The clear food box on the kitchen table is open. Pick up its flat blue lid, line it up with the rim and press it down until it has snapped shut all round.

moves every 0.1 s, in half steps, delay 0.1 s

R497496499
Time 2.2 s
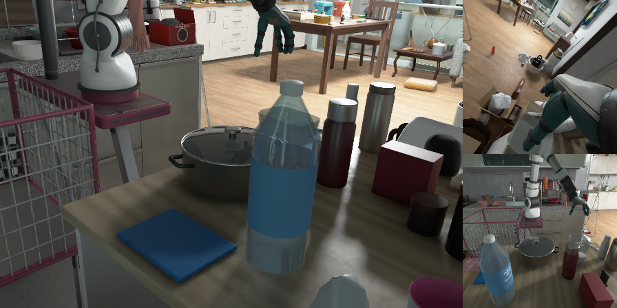C522 R530547568500600500569500572096t515488623i521606624m504606625r487607622e440435554

Rt500499499i500502499
Rt500492497i500509496m500505498r500503499
Rt498485492i500517490m500513492r500510495
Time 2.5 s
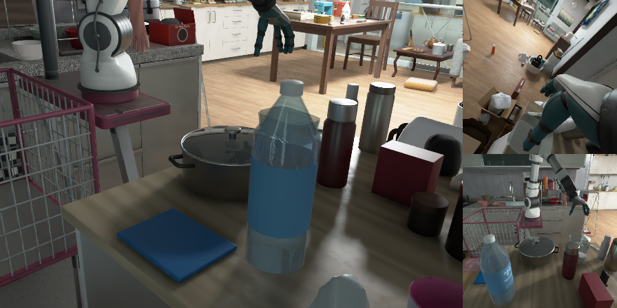C522 R530547568500600500569500572096t515488623i521606624m504607625r487607622e440435554

Rt499481487i500521485m500518487r500513492
Rt500484487i500514489m500517487r500519485
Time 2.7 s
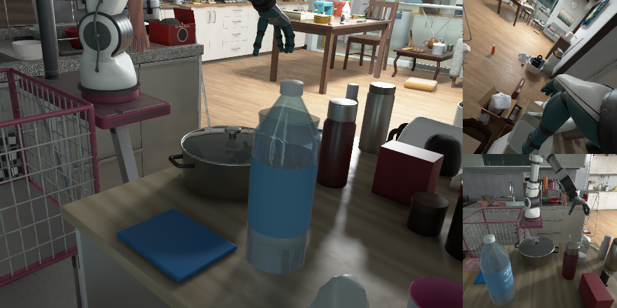C522 R530547568500600500569500572096t514477618i521616619m504615620r487613618e440435554

Rt501491492i500509490m500512491
Rm500506495r500509492
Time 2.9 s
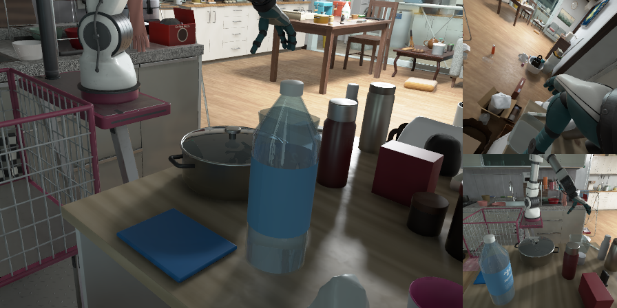C522 R530547568500600500569500572096t515465608i521627610m504628610r487627607e440435554

Rt501498498
hold
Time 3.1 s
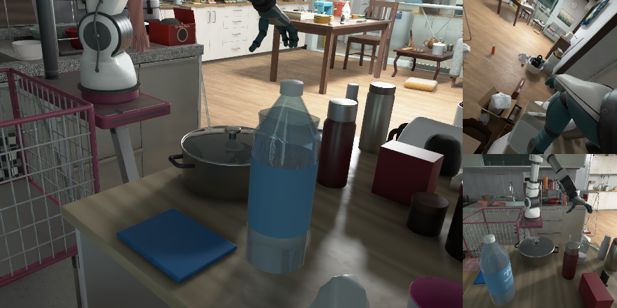C522 R530547568500600500569500572096t515464608i521629607m504630608r487630605e440435554

R493500490
R488502473
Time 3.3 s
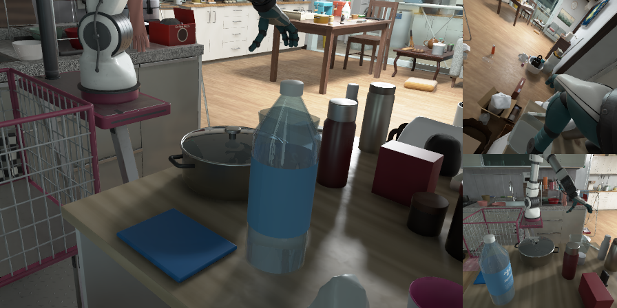C522 R530547568500600500569500572096t515463607i521630607m504630608r487630605e440435554

R478504446
R470506424
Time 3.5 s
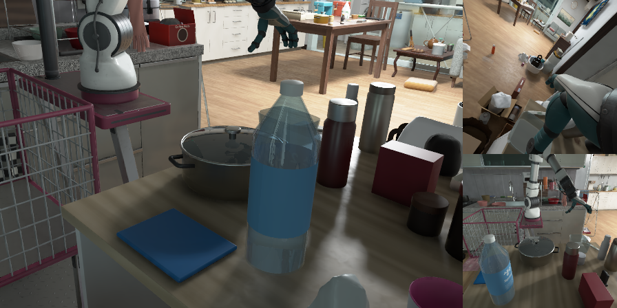C522 R529548564500600500569500572096t515463606i521630607m504630608r487630605e439435553

R465508404
R464510398
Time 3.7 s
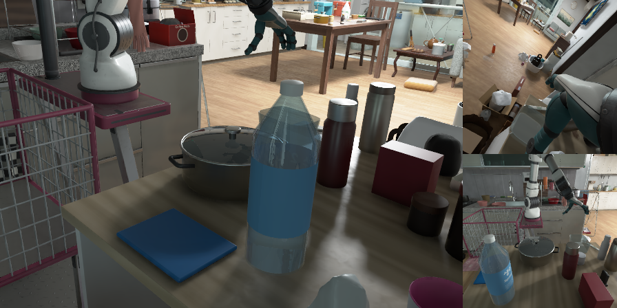C522 R525549552500600500569500572096t515463606i521630607m504630608r487630605e439435551

R463510394500500500500
R460510393
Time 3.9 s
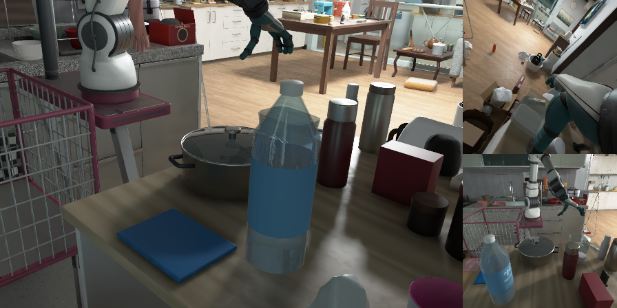C522 R522550544500600500569500572096t515463606i521630607m504630608r487630605e440435548

R460510393
R461512390
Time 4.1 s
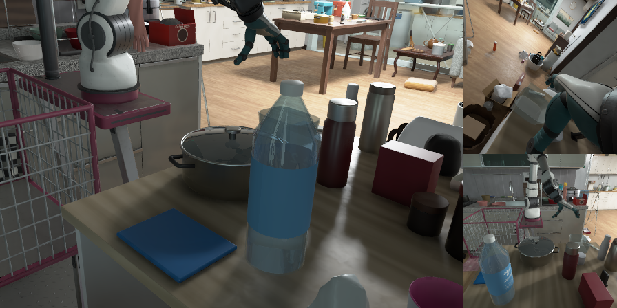C522 R518551533501600501569499572096t515463606i521630607m504630608r487630605e441436545

R462512392501500502500
R461510390
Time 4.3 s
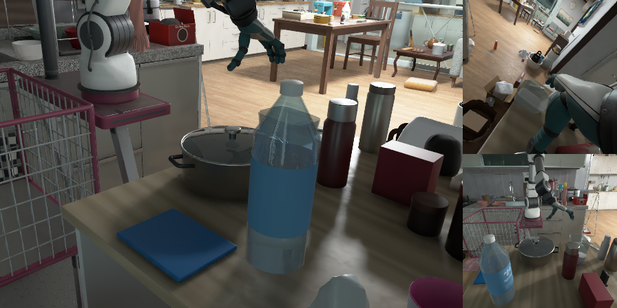C522 R514553521500600501569499572096t515463606i521630607m504630608r487630605e444437541

R461510390500500500500
R460510393
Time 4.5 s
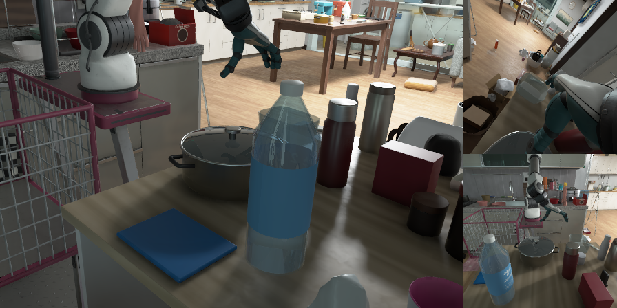C522 R510554510500600501569499572096t515463606i521630607m504630608r487630605e446439536

R459512391
R462512392
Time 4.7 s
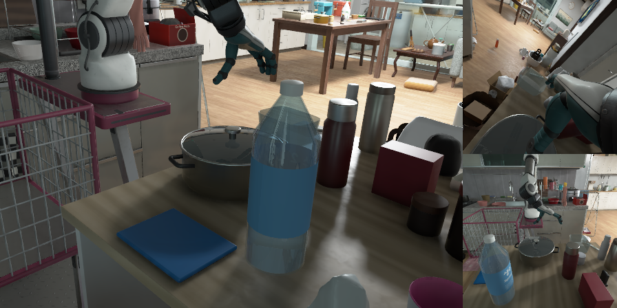C522 R506555499501600501569499572096t515463606i521630607m504630608r487630605e449441531

R461512390
R461510390500500500500
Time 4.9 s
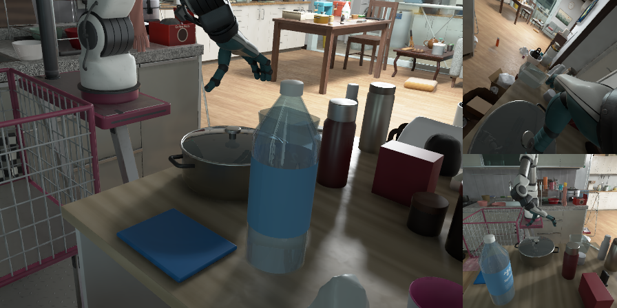C522 R502557484500600501569499572096t515463606i521630607m504630608r487630605e451444524

R460510393
R460512393
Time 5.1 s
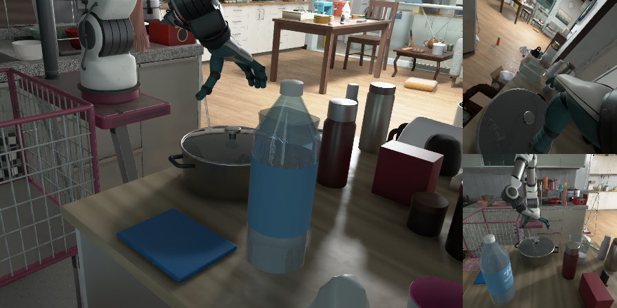C522 R499558475500600502569498572096t515463606i521630607m504630608r487630605e454447517

R462512392
R461510390
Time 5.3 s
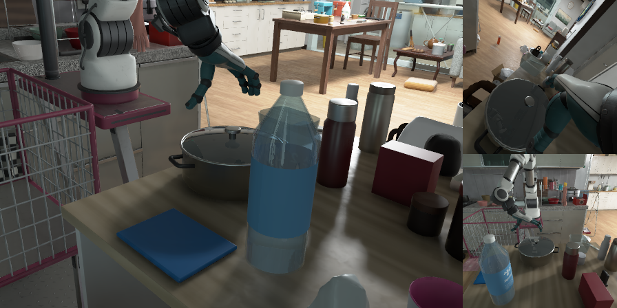C522 R495560464500600502569498572096t515463606i521630607m504630608r487630605e455451510

R459512391
R462514397500500500500
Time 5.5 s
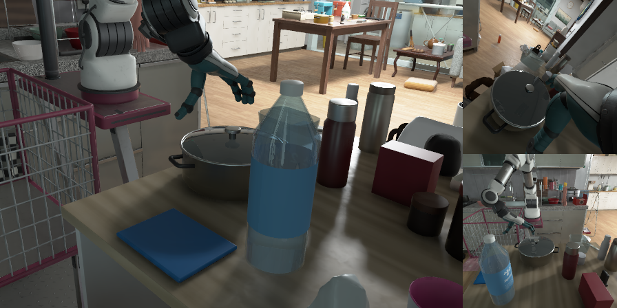C522 R491561453500600502569499572096t515463606i521630607m504630608r487630605e456456503

R463522394
R463532396
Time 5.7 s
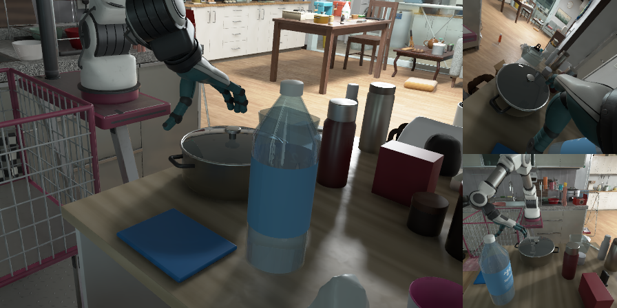C522 R487563442500600502569498572096t515463606i521630607m504630608r487630605e456462494

R465548404500502500500
R469564417
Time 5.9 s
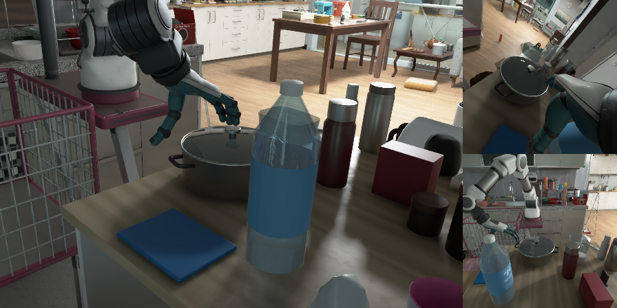C522 R484567431500600502569498572096t515463606i521630607m504630608r487630605e455470486

R474584433
R483596453
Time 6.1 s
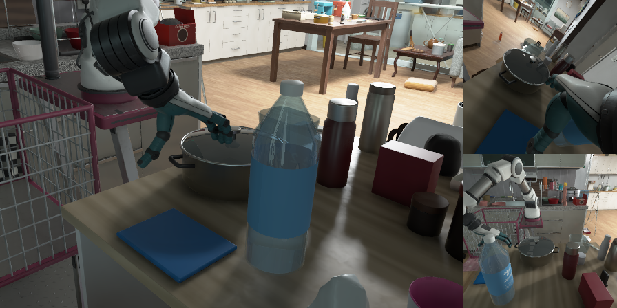C522 R481575422500600503569498572096t515463606i521630607m504630608r487630605e455478479

R489602470
R493598484
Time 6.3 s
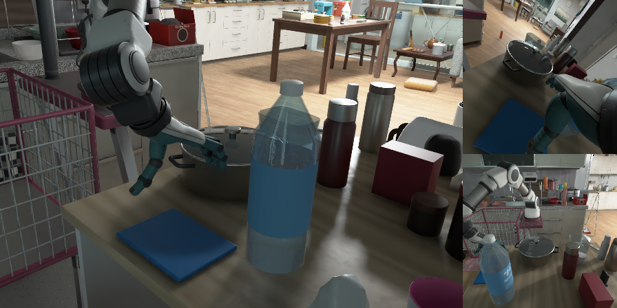C522 R480585418500600503570498572096t515463606i521630607m504630608r487630605e455486473

R496576495
R496552500e510538484
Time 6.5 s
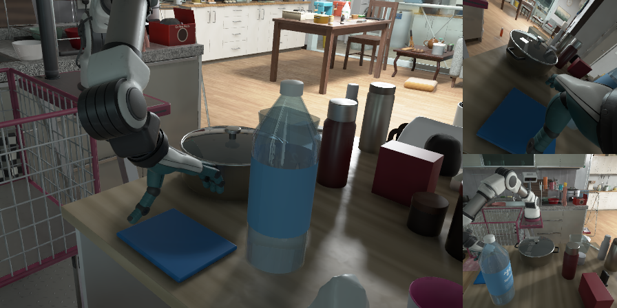C522 R479595417500600503569498572096t515463606i521630607m504630608r487630605e455491470

R498528501
R500510500
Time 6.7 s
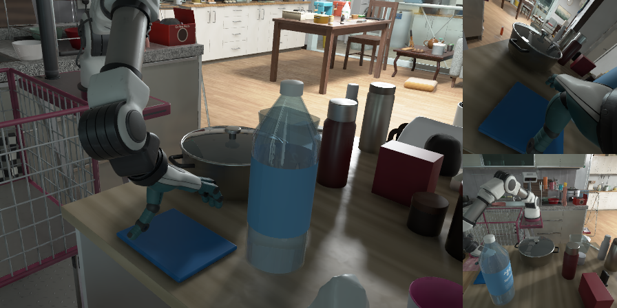C522 R479600417500600503569498572096t515463606i521630607m504630608r487630605e456494469

hold
hold
